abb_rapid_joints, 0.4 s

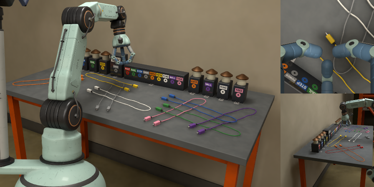R joints 22 13 73 -10 92 -85, 435 -217 143, -27 -17 -95, 41 87 -27, 17, tips 0 -17 132, 15 9 132, -14 8 133. Torso joints 17. Base. Camera -1051 -278 582, 93 -1 -37, -1 -100 2
MoveAbsJ [22.2,12.6,73.4,-9.7,91.8,-84.7], vmax, fine, tool0;
g_MoveTo 17.4;
Set_thumb [0.0,-16.7,132.4];
Set_index [14.6,8.5,132.4];
Set_middle [-14.4,8.2,132.5];
Set_torso [17.0];
Set_base [0.0,0.0,0.0];

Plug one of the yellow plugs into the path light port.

MoveAbsJ [17.8,24.0,67.4,-18.3,87.7,-64.2], vmax, fine, tool0;
g_MoveTo 17.7;
Set_thumb [0.0,-17.4,131.9];
Set_index [14.5,8.7,132.5];
Set_middle [-14.7,8.6,132.9];
Set_base [0.1,0.0,0.0];
